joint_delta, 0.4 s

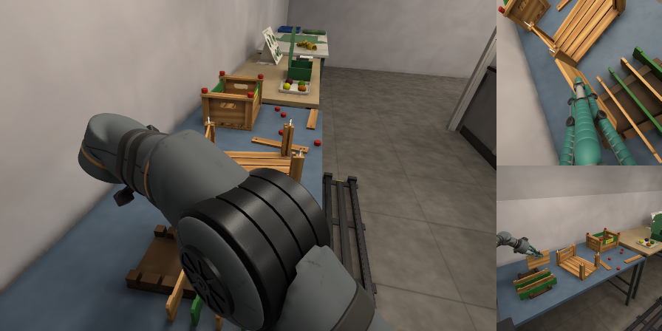R joints -27 58 53 50 -64 64 57, 637 -390 981, 7 -73 -69, -100 -9 0, 14. Torso joints 683. Base. Camera 394 72 1361, 17 -81 -56, -97 -22 3

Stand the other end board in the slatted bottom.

R559550449534575412400487 B500500500
